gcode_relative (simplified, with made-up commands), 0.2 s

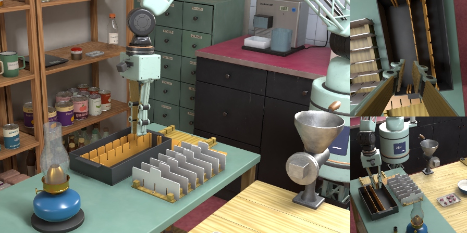R 747 -420 110, 11 8 -99, -27 -96 -10, 20. Camera 1943 627 747, -75 -56 -35, -61 79 3

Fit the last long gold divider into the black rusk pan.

G91 G1 X-24.6 Y10.3 Z-0.2 A2.5 B-1.9 C-7.7 S20.1
